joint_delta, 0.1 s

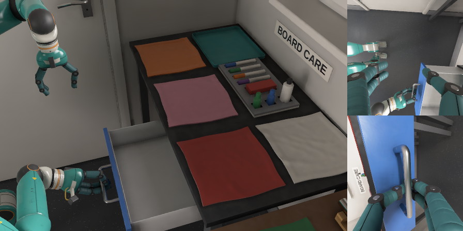R joints 79 60 -86 130 -7 -87 -74, 518 -152 719, 86 1 -51, -51 2 -86, 0, tips 0 -1 142, 12 3 145, -12 3 145. L joints 114 62 -58 115 -77 102 80, 441 122 930, -1 0 -100, 100 0 -1, 72, tips 0 45 146, 12 -44 147, -12 -44 147. Torso joints 353. Base. Camera 524 -846 1622, 22 70 -68, 95 -31 -1

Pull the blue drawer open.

R494501499512495489499500t500513491i500486493m500486493 L499500499502499499501501t500500500i500500500m500500500 T501 B500500500
